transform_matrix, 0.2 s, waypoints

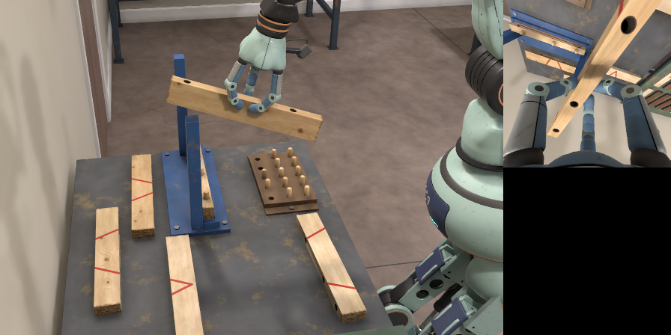R 474 41 318, 27 0 -96, 5 100 1, 23, tips 0 -24 146, 13 11 143, -13 11 144. Base. Camera 488 1095 876, -2 -83 -56, -100 2 1
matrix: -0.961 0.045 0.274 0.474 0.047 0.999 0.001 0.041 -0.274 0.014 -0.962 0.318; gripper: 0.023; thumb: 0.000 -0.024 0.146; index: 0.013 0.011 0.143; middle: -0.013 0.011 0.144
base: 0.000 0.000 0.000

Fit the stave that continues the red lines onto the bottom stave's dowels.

matrix: -0.923 0.296 0.248 0.481 0.303 0.953 -0.009 0.008 -0.239 0.067 -0.969 0.302; gripper: 0.008; thumb: 0.000 -0.012 0.142; index: 0.009 0.005 0.140; middle: -0.009 0.005 0.141
